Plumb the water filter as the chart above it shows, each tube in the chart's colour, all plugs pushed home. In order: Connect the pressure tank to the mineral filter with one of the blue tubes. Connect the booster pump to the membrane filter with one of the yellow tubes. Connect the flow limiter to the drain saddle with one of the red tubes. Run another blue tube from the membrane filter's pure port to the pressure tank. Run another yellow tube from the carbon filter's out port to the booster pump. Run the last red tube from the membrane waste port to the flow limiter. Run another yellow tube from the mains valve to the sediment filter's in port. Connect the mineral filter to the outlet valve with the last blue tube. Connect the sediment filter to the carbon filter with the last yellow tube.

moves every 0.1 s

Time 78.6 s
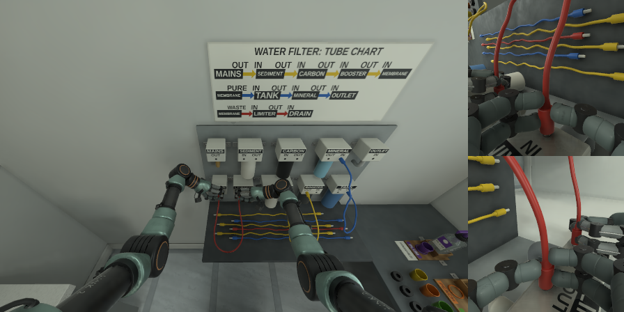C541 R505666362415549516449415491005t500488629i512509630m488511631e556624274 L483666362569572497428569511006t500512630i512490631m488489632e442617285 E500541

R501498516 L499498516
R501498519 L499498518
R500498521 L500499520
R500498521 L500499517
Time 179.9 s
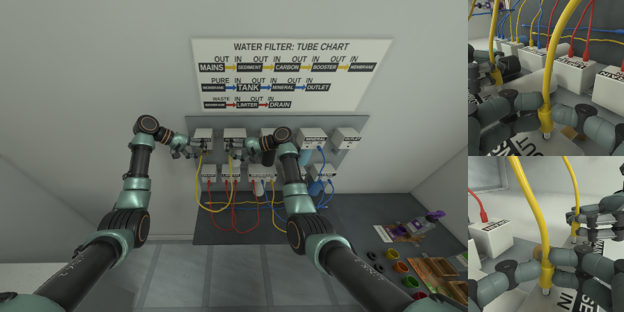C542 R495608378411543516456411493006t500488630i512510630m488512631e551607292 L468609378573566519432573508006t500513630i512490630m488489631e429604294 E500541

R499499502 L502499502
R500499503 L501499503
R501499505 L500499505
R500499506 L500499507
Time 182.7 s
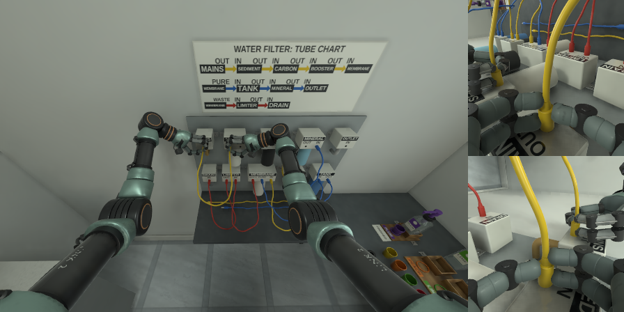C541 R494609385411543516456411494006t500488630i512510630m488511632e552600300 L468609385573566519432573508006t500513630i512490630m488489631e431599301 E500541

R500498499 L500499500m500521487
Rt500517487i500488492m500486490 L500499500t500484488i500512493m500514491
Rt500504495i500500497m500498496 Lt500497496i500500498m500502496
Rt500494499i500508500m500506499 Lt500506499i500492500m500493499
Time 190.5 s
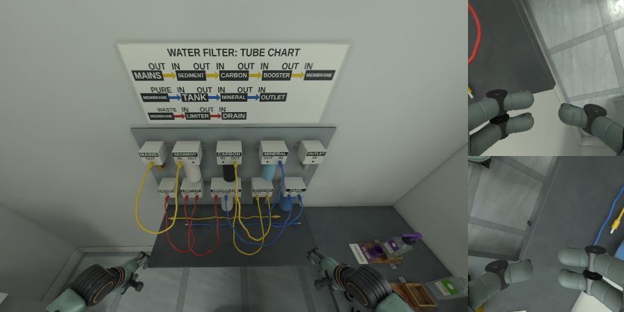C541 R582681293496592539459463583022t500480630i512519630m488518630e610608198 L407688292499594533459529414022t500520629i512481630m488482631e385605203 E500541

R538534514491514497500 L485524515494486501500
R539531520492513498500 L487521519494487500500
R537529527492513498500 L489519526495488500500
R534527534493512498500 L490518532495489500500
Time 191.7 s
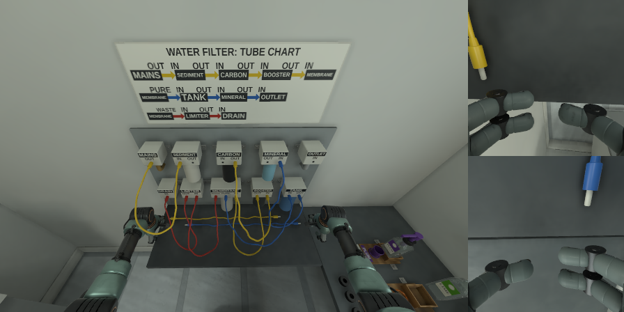C541 R605707341509598517489484598022t500480630i512519630m488518630e587627255 L405707340491598517489516402022t500520629i512481630m488482631e419630253 E500541

R481503526 L544502526
R480502517 L548502517
R481501509 L545501510
R484500504 L540500506
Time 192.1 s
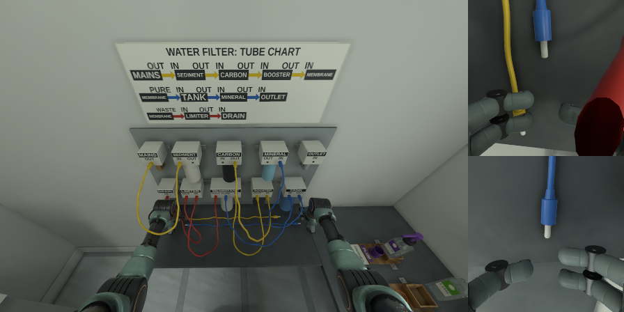C541 R597708350509598517488484598022t500480630i512519630m488518630e579626265 L424709349492598518489517402022t500520629i512481630m488482631e433629262 E500541

R487500501 L533500503
R490500500 L524500500
L512500499
R498500499 L504500499
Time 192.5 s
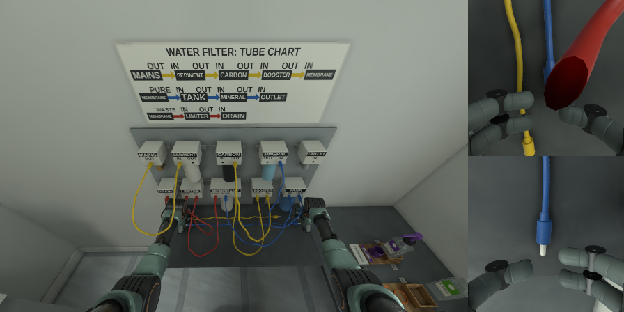C541 R593709351509598517489484598022t500480630i512519630m488518630e576626265 L434709350492598518489517402022t500520629i512481630m488482631e439630263 E500541

hold
hold
hold
hold
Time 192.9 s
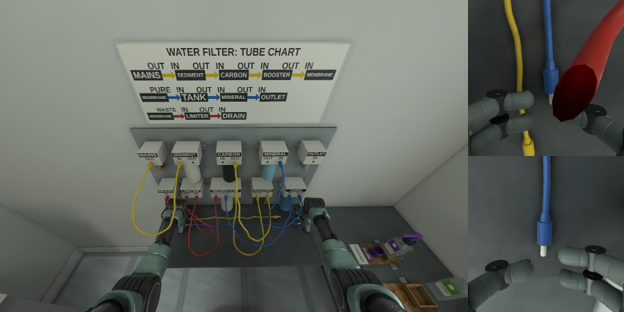C541 R593709351509598517489484598022t500480630i512519630m488518630e577626265 L435709350492598518489517402022t500520629i512481630m488482631e440630263 E500541

hold
hold
R497499497498500500500t500492500i500508500m500509500 L502500499
R494500495496500500500t500488500i500511500m500512500 L505500499499500502500
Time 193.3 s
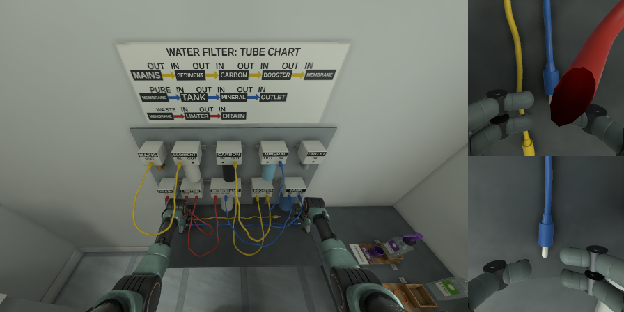C541 R592709350509598515489486598029t500476630i512523631m488522631e576626266 L435709350492598518489517402022t500520629i512481630m488482631e440630263 E500541

R493501494495500500500t500490500i500510500 L506501499
R493502494496500500500 L506501499499500503500
R492505497498500500500 L507504499
R491508498 L508507499
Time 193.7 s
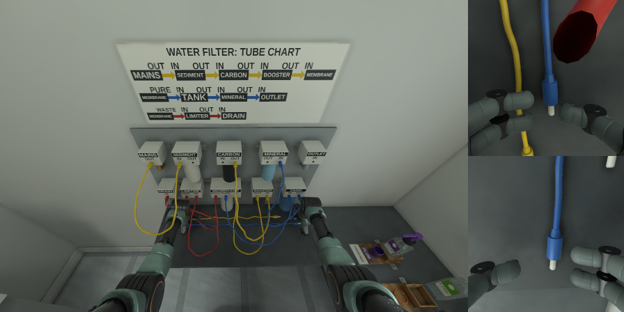C541 R589711348508599511489490599045t500468630i512530631m488530630e574626267 L438711350492598517489517402022t500520629i512481630m488482631e442629264 E500541

R493509499 L507509499
R495509499 L505509500
R498507497 L503507498
R499504495 L501505494
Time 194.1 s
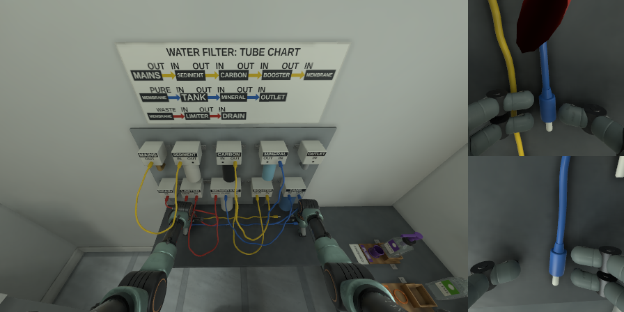C541 R587714348508599511489490599045t500468630i512530631m488530630e573626268 L440714350491598518489516402022t500520629i512481630m488482631e443629265 E500541

R499502491 L500503489
R500500489 L500500486499500501500
R500499488498500499500 L500500485495500501500
R501499488 L500500486491500501500m500499500
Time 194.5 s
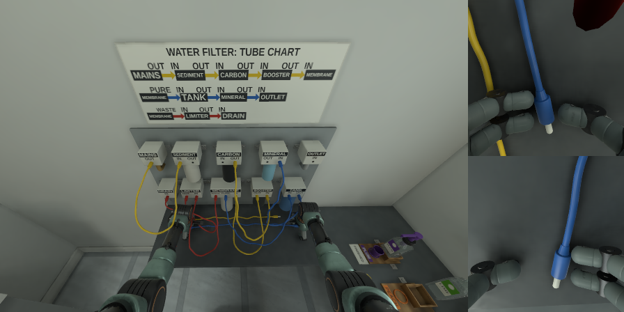C541 R587715343509599509489492599045t500468630i512530631m488530630e573628265 L440715344491599513489512401021t500520629i512481630m488482631e443630261 E500541

R500499490499500500500 L500494494493500501500
R500499490t500506500i500496500m500496500 L500487500
R500492495t500507500i500488500m500489500 L500483501
R501486499i500489500m500489500 L499485500
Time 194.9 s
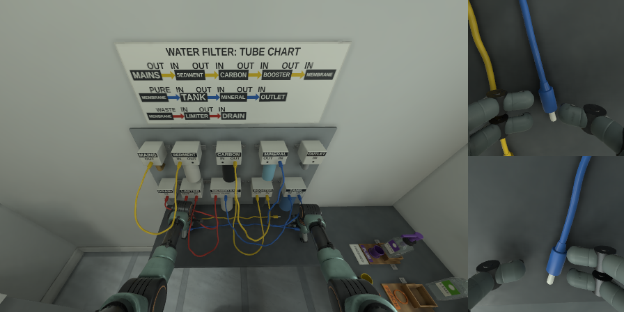C541 R587713340509599509489492599033t500474630i512524631m488524631e573629260 L440710343490599509489508401022t500520629i512481630m488481631e444630261 E500541

R501484501t500503500i500495500m500495500 L496491499499496503500
R500486501t500502500i500497500m500497500 L494496499498492506500
R501491502499504497500 L493499499498491508500
R504497504499508493500t500503500 L493500498498491508500
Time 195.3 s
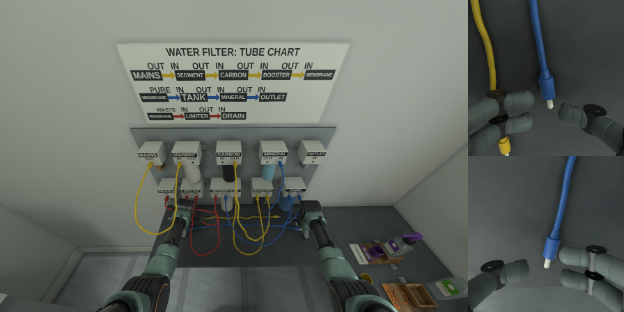C541 R588708342512599508492493599026t500476630i512520631m488520631e573629260 L437709343480598506498506400022t500520629i512481630m488481631e445630263 E500541

R505500505498509492500t500499500 L496500498498495505500
R504500505498509492500t500504498i500496499m500496499 L499499499498498502500
R502499503499506495500t500503500i500499500m500499500
Rt500505499i500497499m500497499
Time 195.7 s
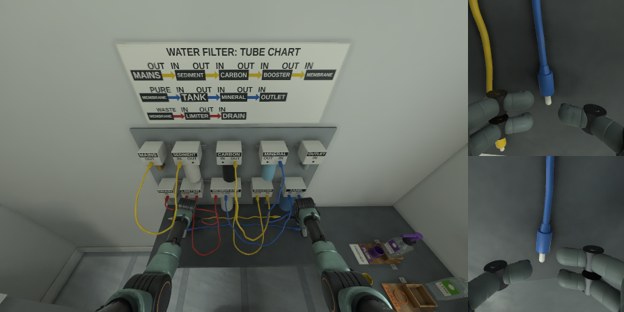C541 R590709343522598505502494600021t500480629i512517630m488518630e571628264 L436709343477597504502505400022t500520629i512481630m488481631e446629263 E500541

Rt500501500i500502500m500501500 L500499500499500500500
hold
Rt500499501 L500499500
R500499500
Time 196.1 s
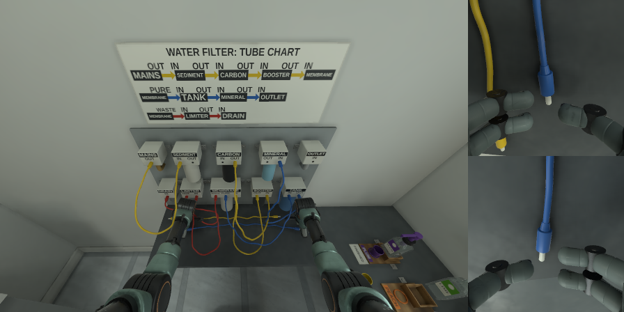C541 R590709343521598505502494600022t500480629i512519630m488518630e570628264 L436709343478597505501505400022t500520629i512481630m488481631e446629264 E500541

hold
hold
R495503499498503500500 L506503500498497500500
R490507499497505500500 L511508501498495499500
R487509501498504500500 L513510502
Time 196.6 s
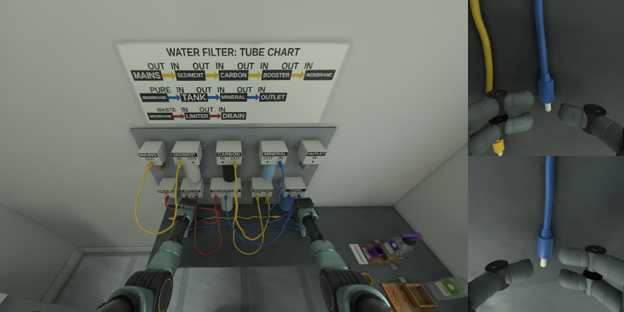C541 R588710343521598503505495600022t500480630i512519630m488518630e569627266 L438711343478598503505505400022t500520629i512481630m488481631e447628266 E500541

R488510501 L512510502
R493508500 L508508500
R496507499 L505507498
R498506499 L503506498
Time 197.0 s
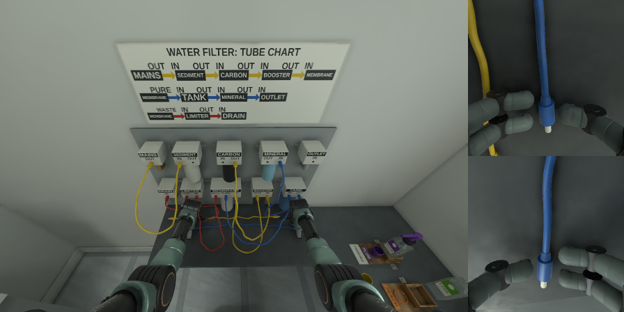C541 R585714344521598503507495600022t500480630i512519630m488518630e567627268 L442714344479598503506505400022t500520629i512481630m488481631e449627268 E500541

R499504499 L502504499
L501502500
hold
Li500499501
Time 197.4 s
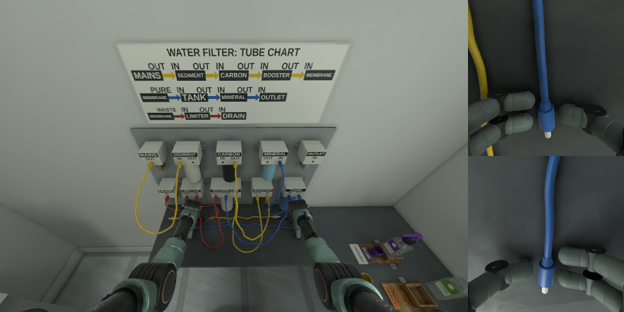C541 R584715344521598503506495600022t500480630i512519630m488518630e567626269 L442715344479598503506505400021t500520629i512482629m488481631e449626270 E500541

Rt500505500i500496501m500496501 Lt500496500i500503501m500505499
Rt500506500 Lt500495500i500504501m500505500
Ri500495500m500495500 Lm500505500
R500501499t500504500i500495500m500495500 Lt500497500i500504501m500505500
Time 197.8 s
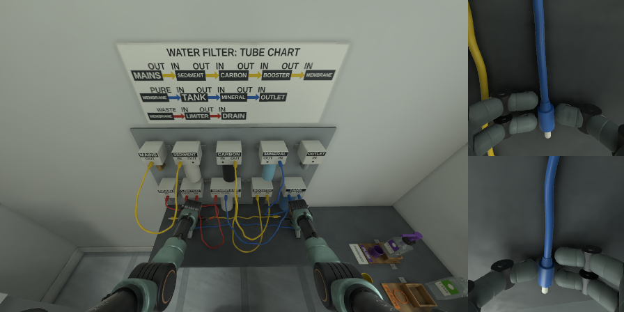C541 R584715344521598503507495600013t500485630i512515630m488515631e567626269 L442715344479598503506505400013t500515629i512485629m488485631e449626270 E500541

Ri500495500m500495500 Lt500497500i500504501m500505500
Rt500498500i500496501m500500499 Lt500499500i500504501m500502500
Rt500503497i500498499m500496498 Lt500501500i500499501
Rt500513492i500491495m500489494 Lt500492495i500506498m500508496
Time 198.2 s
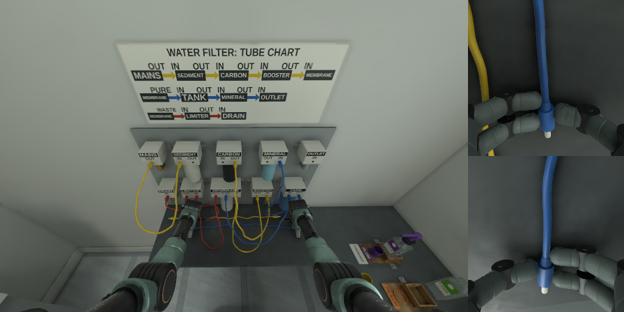C541 R584715344521598503507495600010t500485630i512512630m488513630e567626270 L442715344479598503506504400011t500515630i512488630m488487631e449626270 E500541

Rt500520486i500485491m500483490 Lt500483488i500513493m500515491
Rt500521484i500483489m500481488 Lt500478483i500517489m500519487
Rt500521484i500483490 Lt500479484i500517490m500519488
Rt500520485i500485491m500481489
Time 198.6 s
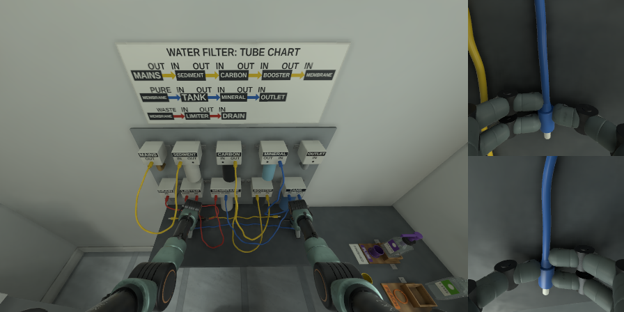C541 R584715344521598503507496600006t500488629i512510629m488512630e567626269 L442715344479598503506504400007t500513629i512490629m488489630e449626270 E500541

Rt500517488i500487493m500484491
Rt500515490i500488494m500485492 Lt500479484
Rt500517489i500487493m500484492
Rt500519487i500485492m500482490
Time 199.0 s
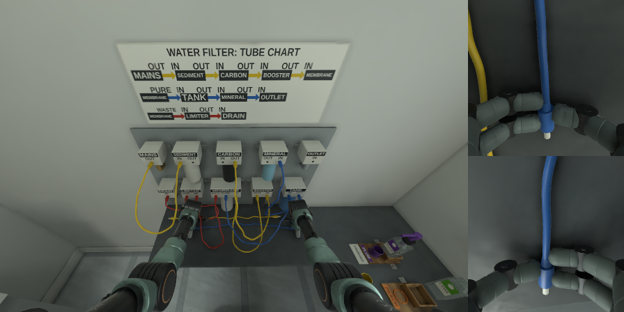C541 R584715344521598503507496600006t500487629i512510629m488512631e567626269 L442715344479598503506504400006t500513629i512490629m488489630e449626270 E500541

Rt500521485i500484490m500481488
Rt500522483i500483489m500480487
hold
hold
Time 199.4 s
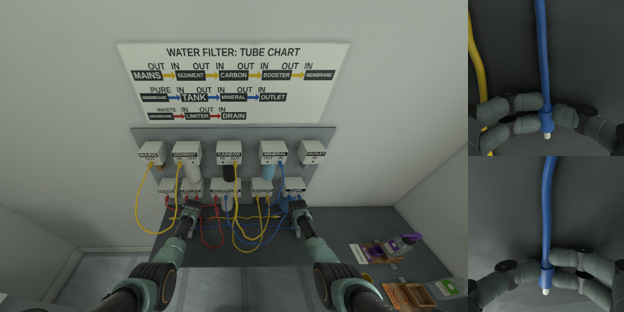C541 R584715344521598503507496600006t500488629i512510630m488512631e567626269 L442715344479598503506504400006t500513629i512490629m488489630e449626270 E500541

hold
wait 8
R496494498499499499500 L496495497499501500500
R490489496499498499500 L490490495500502499500
R479488495499496500500t500520486i500484491m500481489 L477488496501504496500t500480485i500516491m500519489
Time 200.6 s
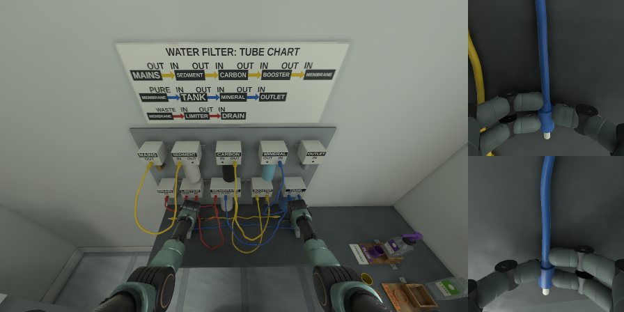C541 R582713342522598503505496600006t500488629i512510630m488512631e565628266 L440714342480598503504504400006t500513629i512490629m488489630e447628266 E500541

R467490494499494500500t500518487i500486492m500483490 L464489494501506494500t500479485
R457493489500492500500 L454493490500507492500t500478484i500517490m500520488
R455496482500491501500t500517488m500483491 L452497482500508490500t500478483m500521487
R464498468500493503500t500519486i500484490m500481489 L461498469501507492500
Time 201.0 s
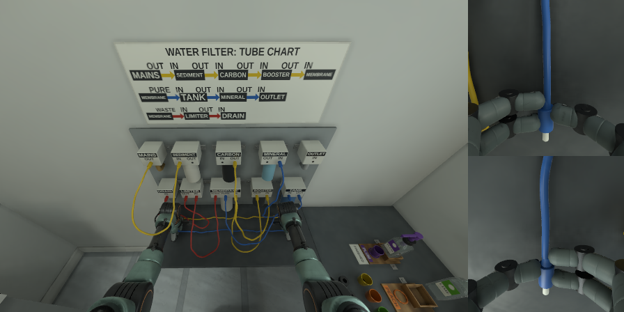C541 R566711338519598505494496600006t500488629i512510630m488512631e556631258 L424711338491599505495505400006t500512629i512491630m488488631e433631257 E500541

R477499455500495504500t500516489i500487492m500484491 L475497456500505494500
R491499447500498505500t500517488i500486492m500483491 L489497447t500479484m500520488
R499499446500499506500 L497498445500501499500m500521488
R502500447499500506500t500518487i500485491m500482490 L500499446
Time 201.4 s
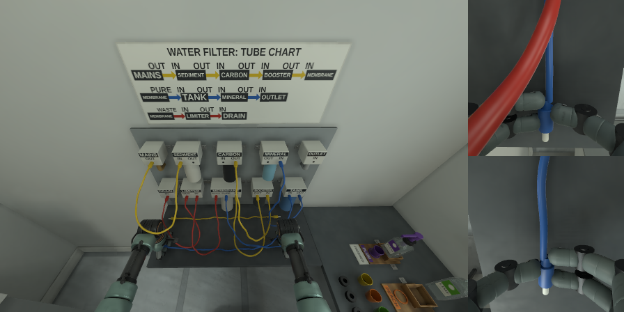C541 R560710318512599507490495599006t500488629i512510630m488512631e554635236 L418711318496600506490506401006t500512629i512491630m488488631e423634237 E500541

R502500447499500506500 L501499447t500482487i500514491m500518490
R501499448500500505500t500517489i500487493m500484491 L500498448t500483489i500513493m500517491
R501495450501499503500t500518488i500486492m500483490 L500495449500501500500t500483488
R501479459502495502500t500517489i500487492m500484491 L500479458502504500500i500513492
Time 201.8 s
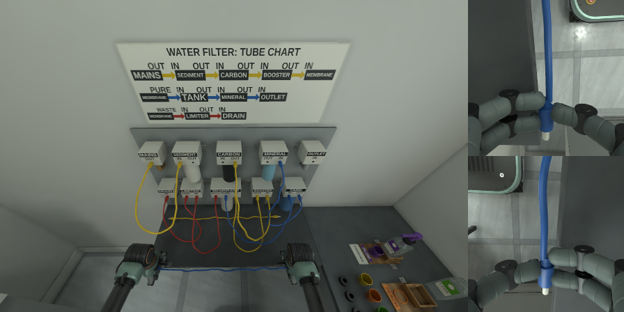C541 R560710296505600507490494599006t500488630i512510631m488511631e557634214 L417710295496600507489506401006t500513630i512491631m488489632e418630215 E500541

R501462470504492501500 L501463470504508500500
R501452485505489501500t500518487i500486491m500483490 L506454484506512499500t500480486i500515491m500518489
R500450496506487501500t500520486i500484490m500481489 L514453494508513499500t500479484i500516489m500520487
R499453505506486502500t500521483i500482488m500480487 L524460502510513499500t500477482i500518488m500522486
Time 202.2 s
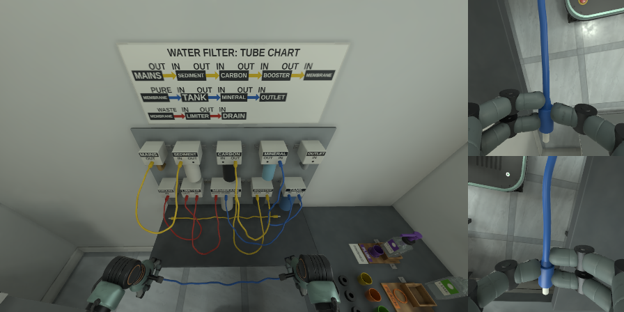C541 R560691289502599515475486596006t500488630i512510631m488512631e559629201 L420692288498599516474515405006t500513630i512491631m488489632e408622202 E500541

R499458509506486503500t500522482m500479486 L532467505511514499500
R500462512506486504500 L539472507512514498500t500478483i500517489m500521487
R500466512506487504500t500521484i500483489m500480488 L542476507512513497500t500481486i500514490m500518489
R499467513506487504500t500518487i500485491m500482490 L542479508512513497500t500482487i500513491m500517490
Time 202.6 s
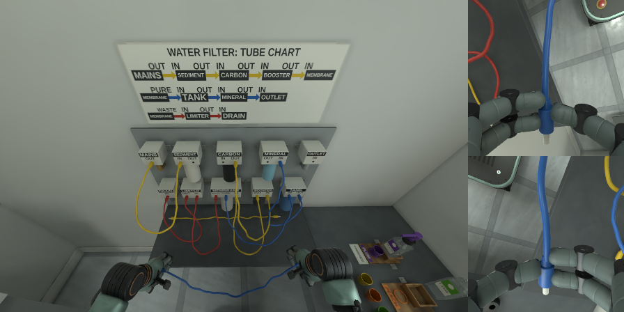C541 R559674293493597524457476587006t500488630i512510630m488512631e568629201 L436679291506594533457532416006t500513630i512491631m488489632e420622193 E500541

R498468514505488505500t500517488i500487492m500484491 L541480508512513496500
R498467516505488505500 L540480508512514495500t500480485i500515490m500518489
R499467517505488505500 L538480507511514494500t500480486
R499470516505489504500 L533481506510512494500
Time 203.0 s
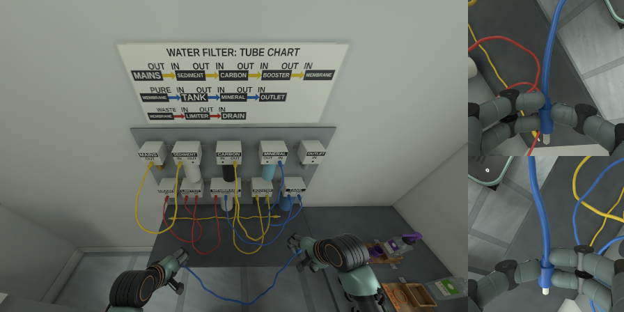C541 R558660300482594529444466575006t500488630i512510631m488512631e586628209 L453671294520587546444548433006t500513630i512491631m488489632e442622188 E500541

R499473515504490503500 L527482505508511495500t500478483i500517488m500520487
R498477513504492502500 L520485504506510495500t500481486i500514490m500518489
R498481510503494502500 L515487503505508496500t500482487i500513491m500517490
R498489505502496501500 L507493501503504497500
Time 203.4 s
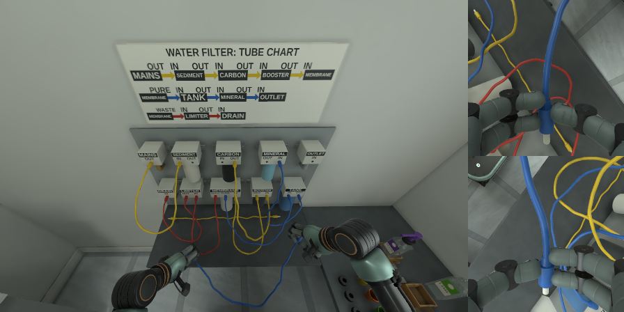C541 R558650305475592531436460566006t500488630i512510631m488512631e598624218 L463664296532580550439558446006t500513630i512491631m488489632e450621188 E500541

L502497500
R499499500500500501500
hold
hold
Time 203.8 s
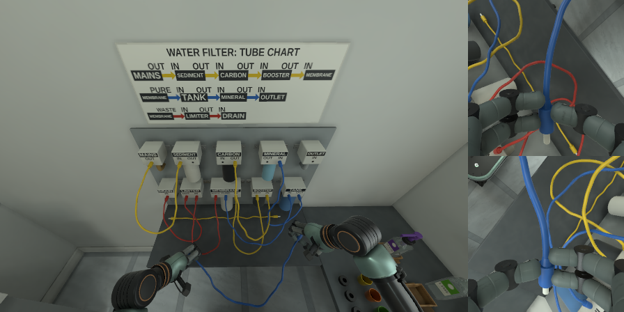C541 R558649306474591531436459565006t500488630i512510631m488512631e600623219 L464663296534579551439560447006t500513630i512491631m488489632e450621188 E500541

hold
hold
hold
B499495500
B495482500
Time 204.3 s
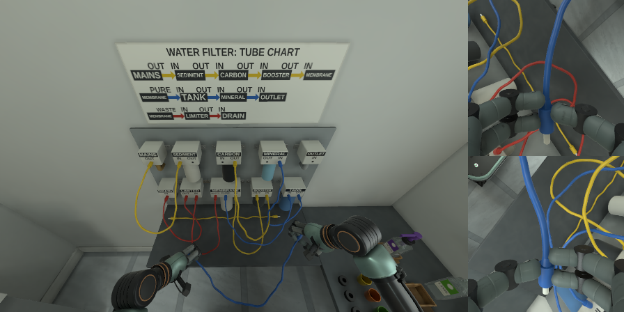C541 R558649306474591531436460565006t500488630i512510631m488512631e601623218 L464664296534579551440560447006t500513630i512491631m488489632e450621187 E500541

B491466500
B488454500
B486446500
B486446500
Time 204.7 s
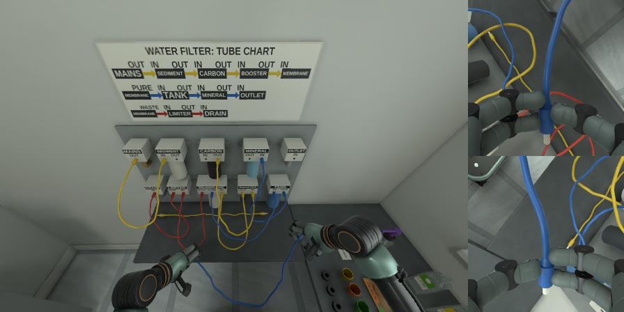C541 R558649306474591531436459565006t500488630i512510631m488512631e598623219 L464663296534579551439560447006t500513630i512491631m488489632e447621188 E500541

B487451501
B490462501
B493475500
B497491500
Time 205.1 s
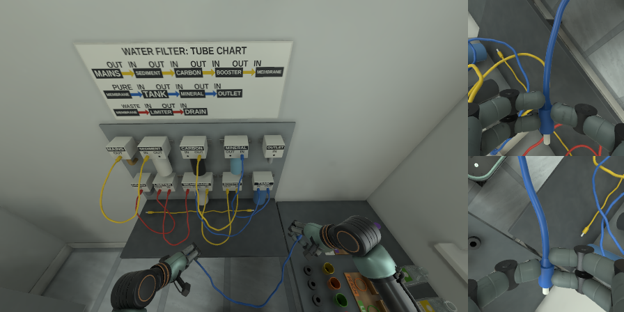C541 R556649306473591532436459565006t500488630i512510631m488512631e597624219 L462663297533579551439559447006t500513630i512491631m488489632e446621188 E500541

hold
hold
hold
hold
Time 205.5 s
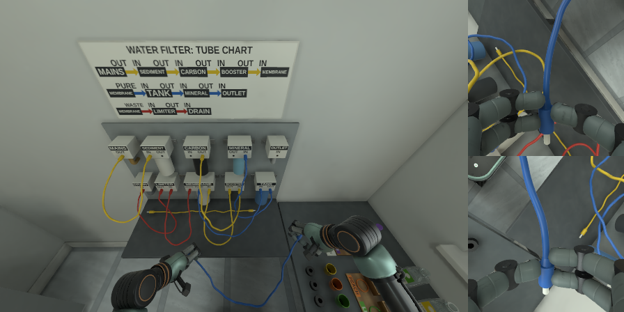C541 R558649306474591531436460565006t500488630i512510631m488512631e601623218 L464664296534579551440560447006t500513630i512491631m488489632e451621187 E500541

R504500498500500500500
hold
R499499499
hold
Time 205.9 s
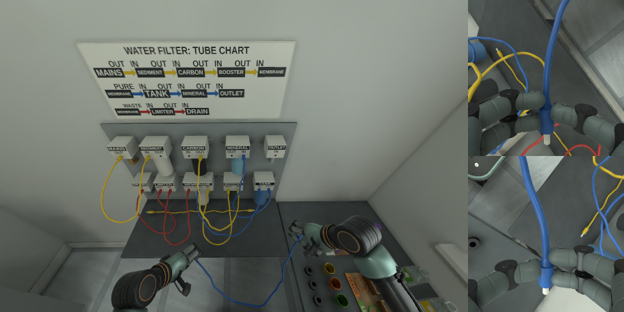C541 R557649306474591531436459565006t500488630i512510631m488512631e600623219 L463663296534579551439559447006t500513630i512491631m488489632e449621188 E500541

hold
hold
hold
hold
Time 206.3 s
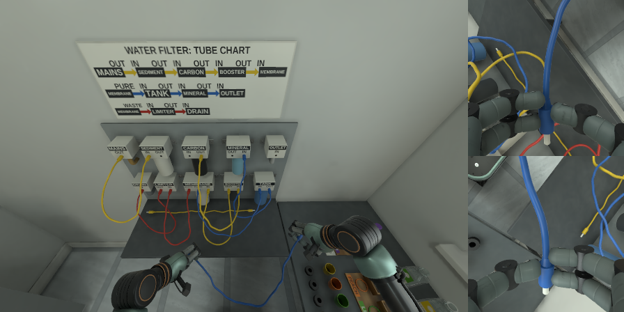C541 R558649306474591531436460565006t500488630i512510631m488512631e600623218 L464663296534579551439560447006t500513630i512491631m488489632e450621188 E500541

hold
hold
hold
hold
hold
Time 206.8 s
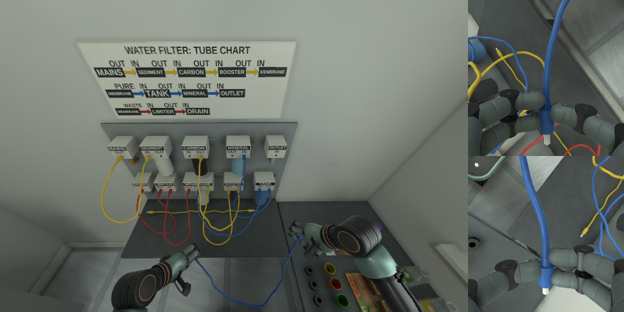C541 R558649306474591531436460565006t500488630i512510631m488512631e600623219 L464663296534579551439560447006t500513630i512491631m488489632e450621188 E500541

hold
hold
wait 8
R498493506501497501500 L504491506502503499500
R497487512503494502500 L508482513503506497500
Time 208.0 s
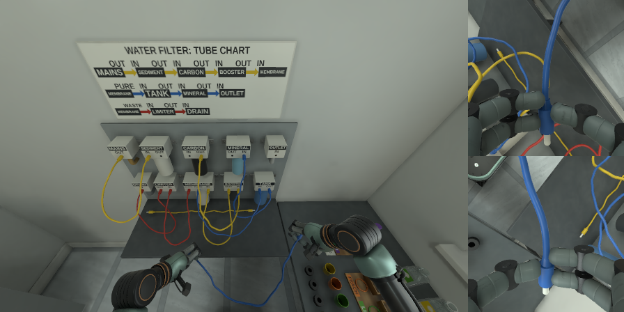C541 R557648307473591531435459564006t500488630i512510631m488512631e601623220 L464662297535579551439560449006t500512630i512491631m488489632e450622189 E500541

R496482519504492502500 L512474521504509495500
R495480523505491503500 L515470525505510494500
R493477526505489504500 L516467528505512494500
R493474526506488505500 L518463529506513493500
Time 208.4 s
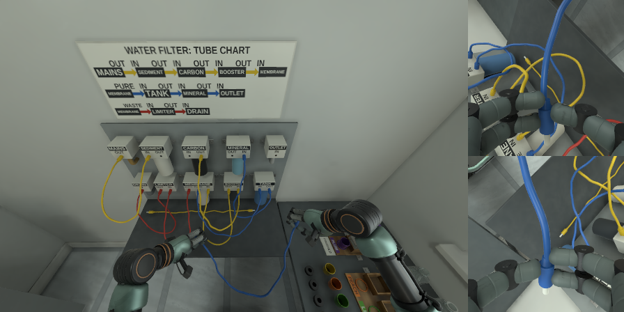C541 R555640316465588533429452551006t500488630i512510631m488512631e603623231 L471650307548572550437568462006t500512630i512491631m488489632e446629202 E500541

R493473526506488505500 L519462529506513493500
R493473525506488505500 L520463529505513493500
R493473524506487505500 L520464528504513493500
R493472523505487505500 L520463528504513492500
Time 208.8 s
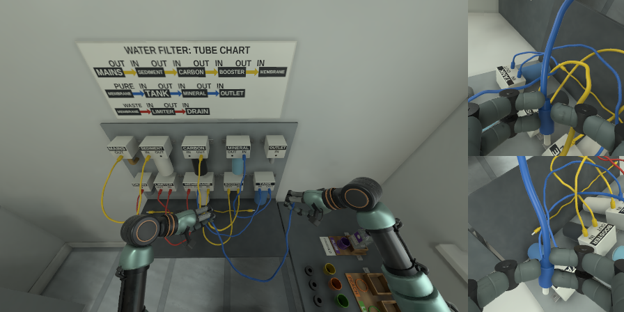C541 R552628327452581533425443533006t500488630i512510631m488512631e604621244 L480634320564563544439577480006t500512630i512491631m488489632e445635225 E500541

R492472521505488506500 L519463527504512492500
R492471520506488506500 L520463527504512492500
R492470518506487506500 L521463527504512493500
R491468517505486506500 L523463527504513493500
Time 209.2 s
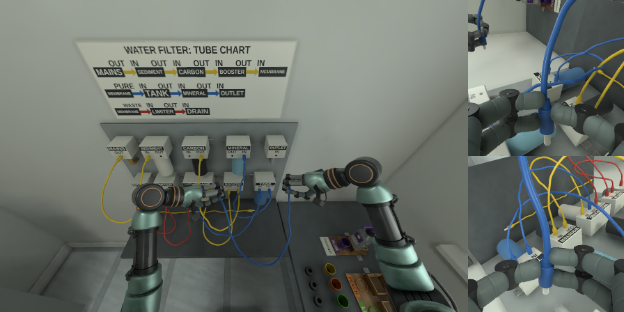C541 R549616336440574529426434513006t500488630i512510631m488512631e601619257 L490618332578553534445584495006t500512630i512491631m488489632e447634248 E500541

R491469518505487506500 L522464528503512494500
R491471521505488506500 L521467531503511494500
R492476527503490505500 L517472535502509495500
R494482532502493504500 L512480537502507496500
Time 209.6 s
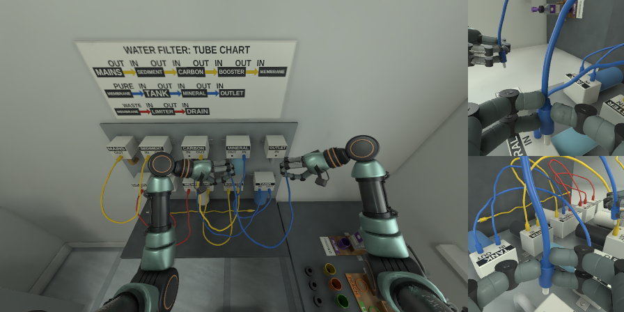C541 R545604346429567521431428496006t500488630i512510631m488512631e594615273 L499604345587545522453588507006t500512630i512491631m488489632e450626269 E500541

R496496531502496502500 L505495535
R497508526 L500509528t500481487i500514491
R499515516 L499515516t500479484i500516489m500519488
R500516507t500519486i500485490m500482489 L499515507
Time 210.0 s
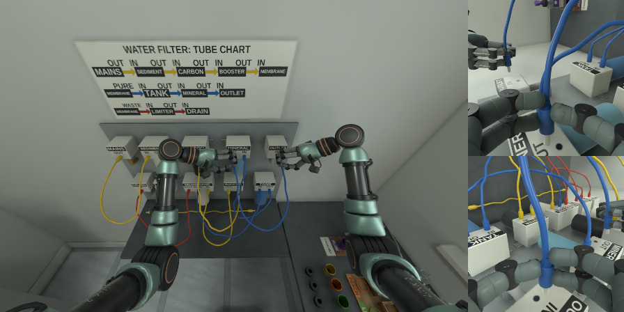C542 R544606357427566519432427493006t500488630i512510631m488512631e587613280 L501606357588543519454589509006t500512630i512491631m488489632e449621277 E500541

R500510501t500517488i500487492m500484491 L499510501t500482487i500513491m500517490
hold
hold
hold
